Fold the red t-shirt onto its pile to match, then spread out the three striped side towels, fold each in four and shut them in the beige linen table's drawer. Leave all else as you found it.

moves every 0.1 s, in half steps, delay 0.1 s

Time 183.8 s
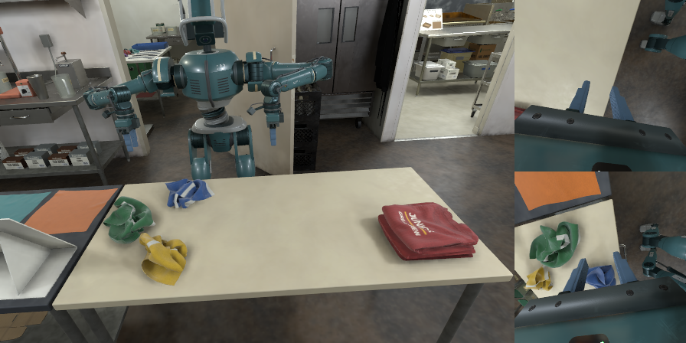C532 R369635511500599488497512599047e314600566 L506637512501599488499512599037e564577564

R545520479504500501500 L408530466504504501500e437498411
R545522481504502499503 L408530466504504501500
R545524481506502499500 L409532468504504501500
R543526481504502501500 L409534470504504501500
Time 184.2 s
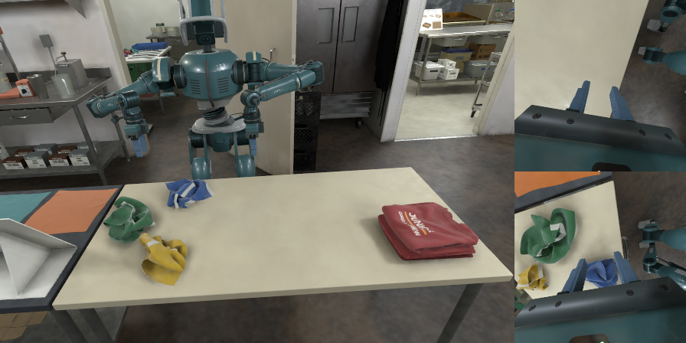C532 R379640507500600492498508600050e321605557 L486643505501600492501508600037e550577546

R543528481504502501500 L409538470504506501500
R540528483504502499500 L408540474504506501497e420516446
R538532483504504499500 L410544477504506501500
R536536484504506501500 L412548479504506501500
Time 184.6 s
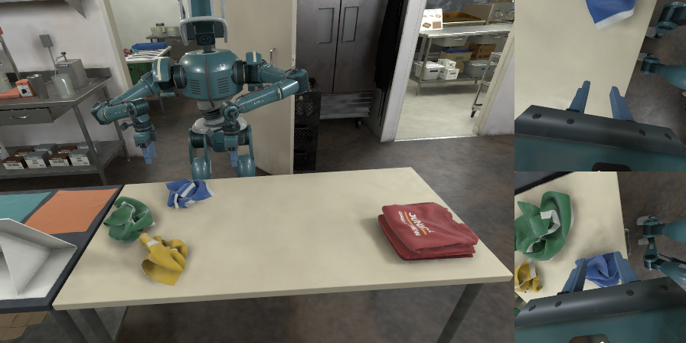C532 R387647503500600495500505600050e329610549 L467652499501600496505504600034e532582533

R536540484504506501500 L416554481504506502500
R534546486504508499500 L422560482502506502500
R530550488504508499500 L425566485502508500500
R528552487502508500500 L427568487502508500500e421540488
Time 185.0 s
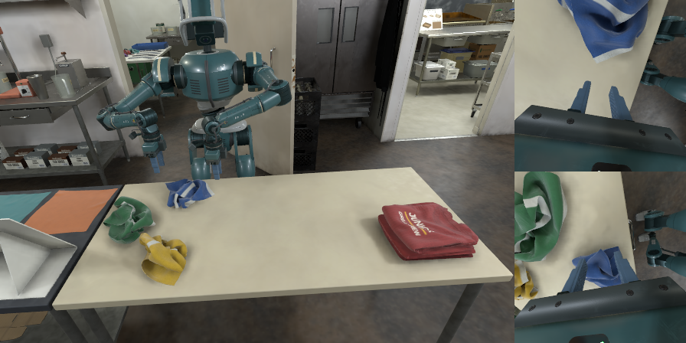C532 R395656500500600499506501600050e335615545 L449665495500600499510501599034e514591527

R522542489502508500500 L443556489502506500500
R515530494502506500500 L461540493
R508516497 L480522496500502502500
hold
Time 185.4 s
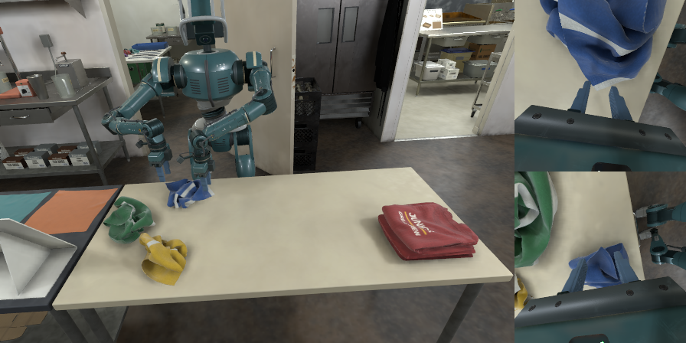C532 R398663499500600500510500599050e339618544 L440674493500600500513500599034e503597526

R500500500
hold
R500502500 L500500500
R502508500500504500500 L502504500500502500500
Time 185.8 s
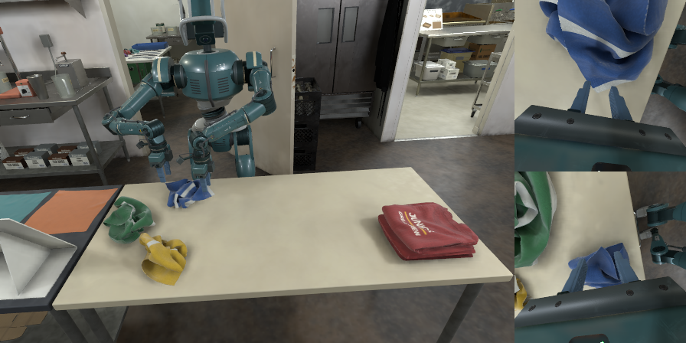C532 R398663499500600500510500600050e339618544 L440674493500600500513500599034e503597526

R502514500500506500500 L502510500
R504524499500508500500 L504516499500504498500
R506532499500512498500 L504518499
R506534499500512498500 L504520499500504500500
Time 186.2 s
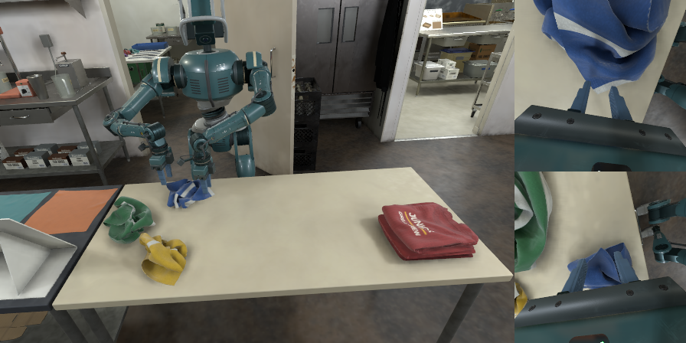C532 R399669499500600500518500598050e340620545 L441677493500600500516500599034e503598527

R504532499498512500500 L506518499500504500500
R504526499498510500500 L506516499498504500500
R504520501500508500500 L504512499
R502510500 L502506500500502500500
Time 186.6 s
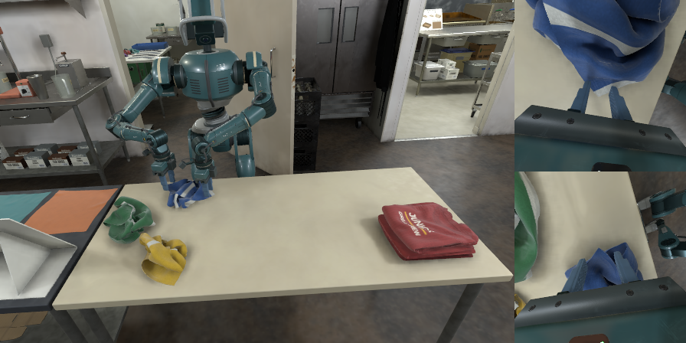C532 R400674499500600500524500597050e341623546 L442680493500600499518501598034e503600527

hold
hold
R500500500500500500488
hold
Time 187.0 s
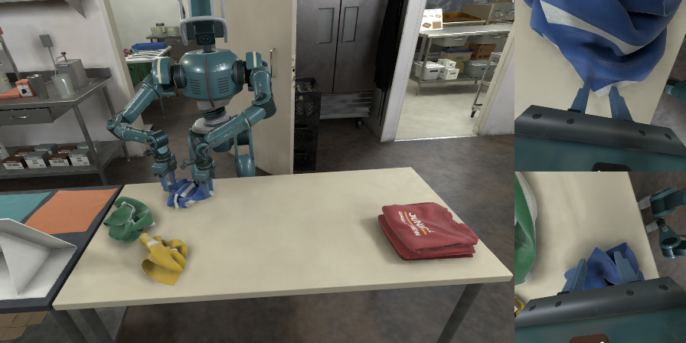C532 R400675499500600500524500597045e341623546 L442680493500600500519500598034e503600527

hold
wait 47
R500500500500500500490
R500500500500500500490
R500500500500500500490
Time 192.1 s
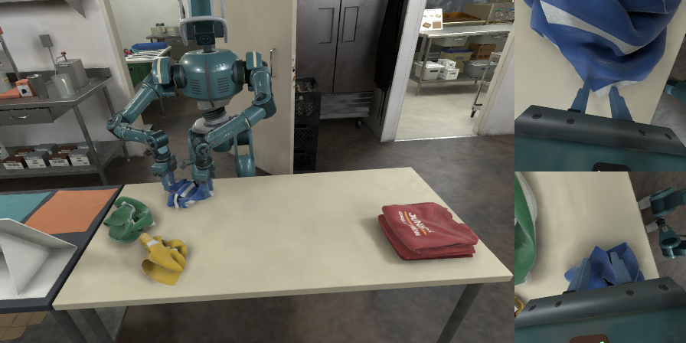C532 R400675498500600500524500597028e341623546 L442680493500600500519500598034e503600527

R500500500500500500496
hold
hold
R500500500500500500490
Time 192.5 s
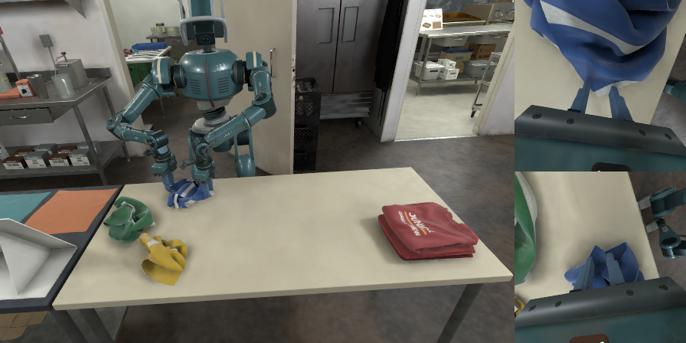C532 R400675498500600500524500597024e341623546 L442680493500600500519500598034e503600527

hold
R500500498500500500496
hold
hold
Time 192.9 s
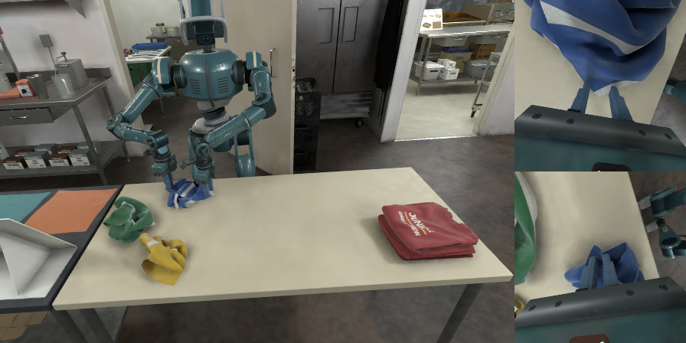C532 R400675498500600500524500597011e342623546 L442680493500600500519500598034e503600527

R500500500500500500489
hold
hold
hold
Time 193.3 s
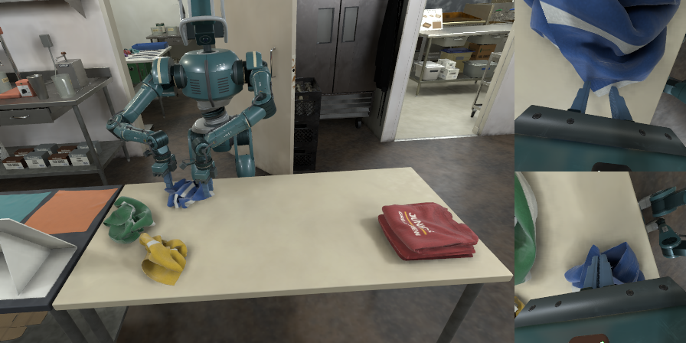C532 R400675498500600500524500597002e342623546 L442680493500600500519500598034e503600527

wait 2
L500502500
L500504500
L500506500
L500508500
L500508500
